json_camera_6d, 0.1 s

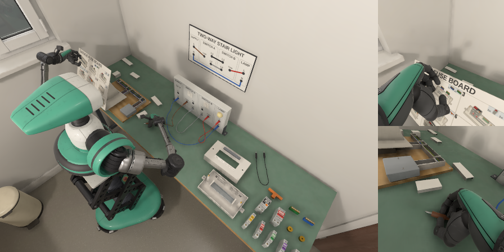R -287 -14 1433, -46 52 72, 3 -80 60, 1, tips 18 34 106, 19 56 107, 7 44 71, -10 40 63, -21 39 57. L -692 -417 1287, 56 27 79, 21 87 -44, 13, tips 17 -27 106, 17 -67 107, 7 -43 74, -10 -40 66, -22 -39 60. Base. Camera 1146, 2 -59 -80
{"right": {"position": [-0.287, -0.014, 1.433], "rotation": [-0.886, -0.296, -0.356, 0.027, -0.802, 0.597], "gripper": 0.001, "thumb": [0.018, 0.034, 0.106], "index": [0.019, 0.056, 0.107], "middle": [0.007, 0.044, 0.071], "ring": [-0.010, 0.040, 0.063], "little": [-0.021, 0.039, 0.057]}, "left": {"position": [-0.692, -0.417, 1.287], "rotation": [0.804, -0.412, -0.429, 0.209, 0.871, -0.444], "gripper": 0.013, "thumb": [0.017, -0.027, 0.106], "index": [0.017, -0.067, 0.107], "middle": [0.007, -0.043, 0.074], "ring": [-0.010, -0.040, 0.066], "little": [-0.022, -0.039, 0.060]}, "base": [0.000, 0.000, 0.000]}

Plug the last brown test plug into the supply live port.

{"right": {"position": [-0.287, -0.017, 1.430], "rotation": [-0.886, -0.295, -0.357, 0.027, -0.802, 0.597], "gripper": 0.000, "thumb": [0.018, 0.038, 0.104], "index": [0.019, 0.053, 0.106], "middle": [0.007, 0.044, 0.068], "ring": [-0.010, 0.040, 0.060], "little": [-0.020, 0.040, 0.056]}, "left": {"position": [-0.692, -0.417, 1.287], "rotation": [0.804, -0.412, -0.430, 0.209, 0.871, -0.444], "gripper": 0.013, "thumb": [0.017, -0.027, 0.106], "index": [0.017, -0.068, 0.107], "middle": [0.007, -0.043, 0.074], "ring": [-0.010, -0.040, 0.066], "little": [-0.021, -0.039, 0.060]}, "base": [0.000, 0.000, 0.000]}
